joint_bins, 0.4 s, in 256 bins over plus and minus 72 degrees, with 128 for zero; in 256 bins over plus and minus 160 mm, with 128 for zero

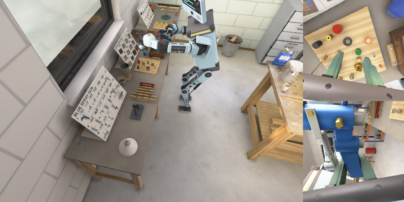R joints 44 40 -27 127 113 -54 -156, 359 -53 1046, -7 99 -8, 25 -6 -97, 28. L joints 119 18 -105 70 100 -79 11, 596 116 938, 0 0 -100, -63 -78 0, 44. Torso joints 439. Base. Camera 255 1608 2079, 10 -60 -79, -98 -18 1

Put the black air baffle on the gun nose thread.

128 128 128 128 128 128 128 1 118 126 124 117 125 137 127 102 128 128 128 128
